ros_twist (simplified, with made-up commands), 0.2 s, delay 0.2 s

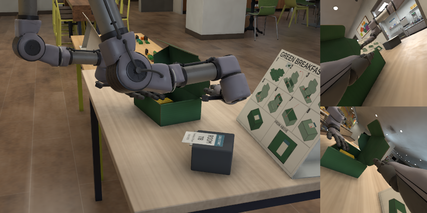R 485 -241 881, 22 34 -91, 49 77 41, 29, tips 56 104 74, 30 143 97, 5 154 102, -20 144 98, -44 120 88. L 343 38 815, 13 -45 -88, -47 76 -46, 30, tips 56 -104 74, 30 -145 95, 5 -153 102, -20 -144 97, -44 -122 85. Base. Camera -322 -1139 1345, 50 79 -35, 85 -53 1

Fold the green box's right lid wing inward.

right_twist: {linear: {x: -0.077, y: 0.025, z: -0.005}, angular: {x: -0.02, y: 0.12, z: -0.05}}
right_gripper: {position: 0.029}
right_thumb: {thumb_x: 0.000, thumb_y: 0.000, thumb_z: 0.000}
right_index: {index_x: 0.000, index_y: 0.000, index_z: 0.000}
right_middle: {middle_x: 0.000, middle_y: 0.000, middle_z: 0.000}
right_ring: {ring_x: 0.000, ring_y: 0.000, ring_z: 0.000}
right_little: {little_x: 0.000, little_y: 0.000, little_z: 0.000}
left_twist: {linear: {x: 0.000, y: 0.000, z: 0.000}, angular: {x: 0.00, y: 0.00, z: 0.00}}
left_gripper: {position: 0.030}
left_thumb: {thumb_x: 0.000, thumb_y: 0.000, thumb_z: 0.000}
left_index: {index_x: 0.000, index_y: 0.005, index_z: 0.003}
left_middle: {middle_x: 0.000, middle_y: 0.000, middle_z: 0.000}
left_ring: {ring_x: 0.000, ring_y: 0.000, ring_z: 0.000}
left_little: {little_x: 0.000, little_y: 0.000, little_z: 0.000}
cmd_vel: {linear: {x: 0.000, y: 0.000}, angular: {z: 0.00}}
